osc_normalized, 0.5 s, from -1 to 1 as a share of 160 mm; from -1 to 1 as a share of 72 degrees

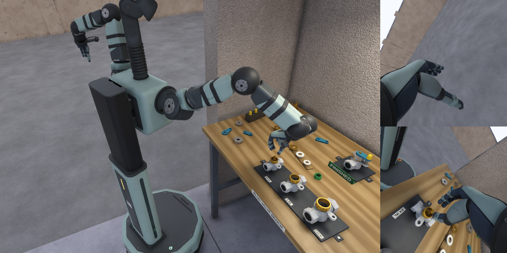R 300 -529 126, -1 -1 -100, 27 96 -1, 22, tips 12 22 104, 20 57 106, 5 57 105, -8 33 55. L 74 628 319, 0 3 -100, -31 -95 -3, 81, tips 13 10 103, 18 -89 104, 3 -89 105, -11 -90 102. Base. Camera -441 -881 810, 52 62 -58, 73 -68 -7

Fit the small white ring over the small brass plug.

[0.040, 0.014, 0.023, -0.005, -0.003, -0.063, 0.45, 0.000, 0.000, 0.000, 0.000, 0.000, 0.000, 0.000, 0.000, 0.000, 0.000, 0.000, 0.000, 0.000, 0.000, 0.000, 0.000, 0.000, 0.000, -1.00, 0.000, 0.000, 0.000, 0.000, 0.000, 0.000, 0.000, 0.000, 0.000, 0.000, 0.000, 0.000, 0.000, 0.000, 0.000]
